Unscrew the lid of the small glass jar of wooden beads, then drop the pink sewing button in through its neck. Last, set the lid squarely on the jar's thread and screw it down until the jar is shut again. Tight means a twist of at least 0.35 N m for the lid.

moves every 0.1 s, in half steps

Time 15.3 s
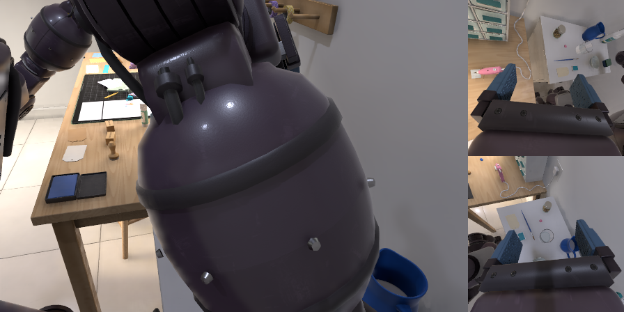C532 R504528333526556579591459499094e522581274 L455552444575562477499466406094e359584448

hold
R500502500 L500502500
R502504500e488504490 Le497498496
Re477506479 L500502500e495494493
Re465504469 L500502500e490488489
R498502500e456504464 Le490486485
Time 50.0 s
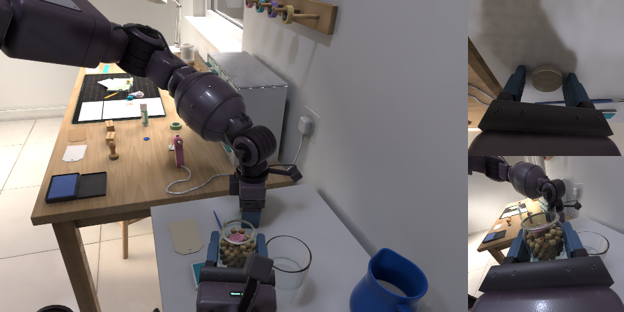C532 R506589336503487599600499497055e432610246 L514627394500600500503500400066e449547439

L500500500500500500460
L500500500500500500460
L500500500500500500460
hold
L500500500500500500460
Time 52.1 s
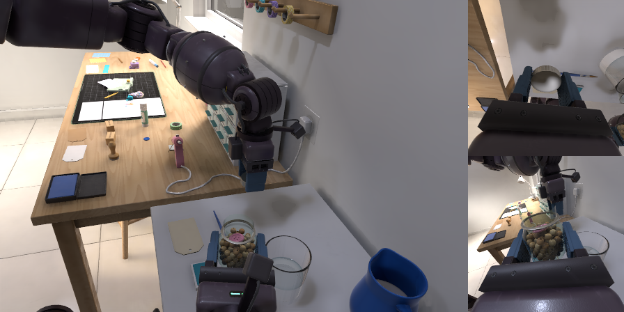C532 R506589336503487599600499497055e432610246 L514598390501600500525500403046e449534444

L494400473498476502500e512448502
L493404459498476502500
L491416443500474500500
L490432427500474500500
L488448413500474500500
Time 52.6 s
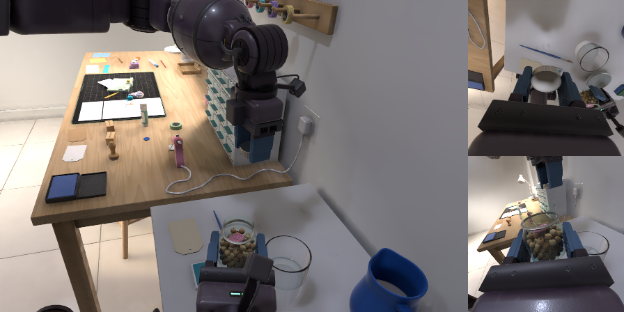C532 R506589337503487599600499497055e432610246 L512575377500600500546500411046e454523441

L487466403500474500500
L484480399500476500500
L484492397498478500500
L484498395498478500500
L486500395500480500500
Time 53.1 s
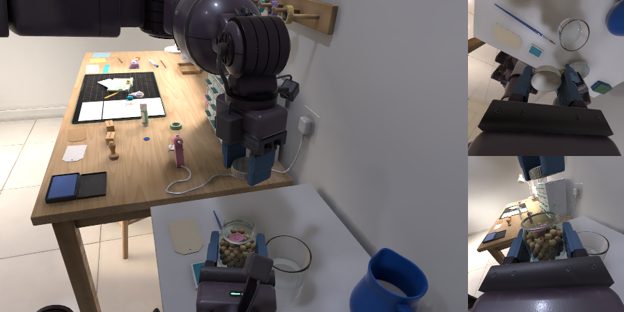C532 R506589337503487599600500497055e432610246 L508570350500600500565500424046e467524427

L486502401500480500500
L488514421498478500500
L491524445498478500500
L496528472500482500500
L498522490500488500500
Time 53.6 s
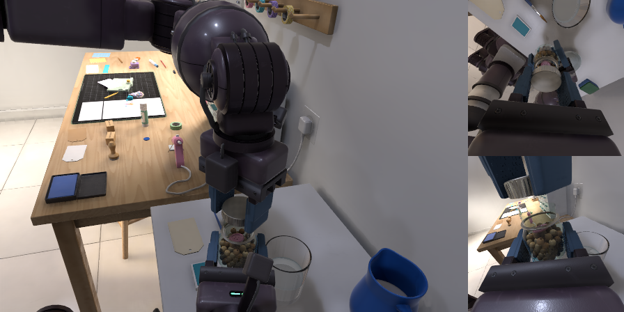C532 R507589336503487599600500497055e432610246 L505574332499600500578501437046e475528413

L500512500
hold
L500502500
hold
L500500500
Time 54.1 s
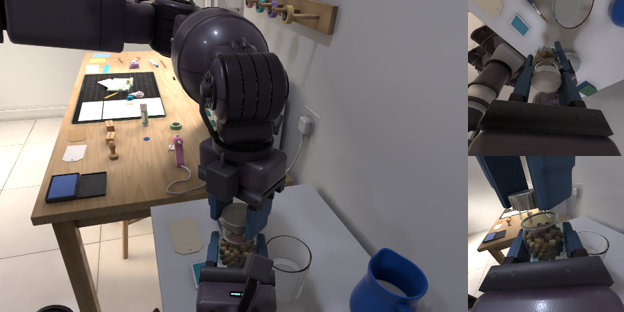C532 R506589336503487599600499497055e432610246 L505576332500600500579500439046e475529413

hold
hold
hold
hold
hold
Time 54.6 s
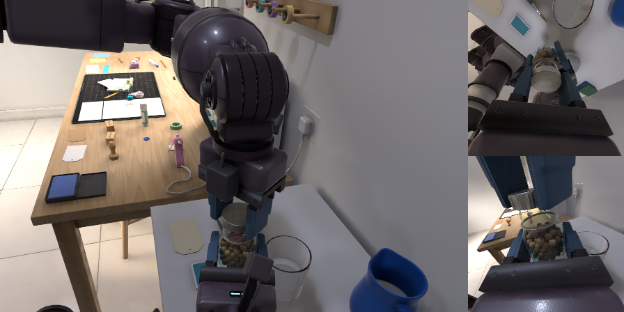C532 R506589337503487599600499497055e432610246 L505576332500600500579500439046e475529413

hold
hold
hold
hold
L500506500
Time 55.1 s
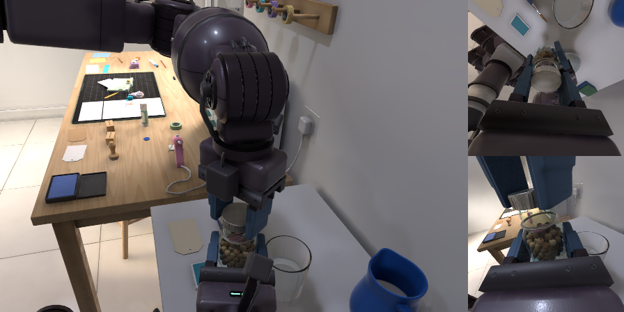C532 R506589336503487599600499497055e432610246 L505576332500600500579500439046e475529413

L498512502
L498518502
L500516500
L500512500
L500508500
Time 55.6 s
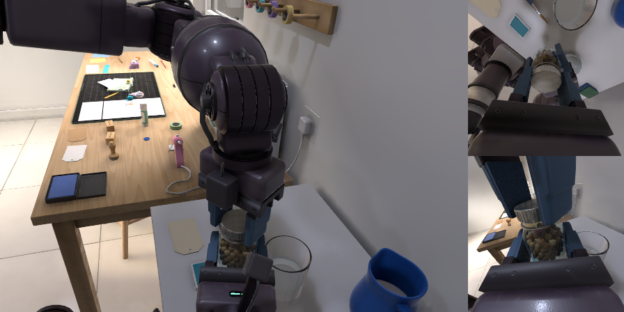C532 R506589337503488599600499497055e432610246 L505579332499600500579500439046e474531413

hold
L500504500500502500500
L500504500500522500500
L500504500500548500500
L498504500502576500500
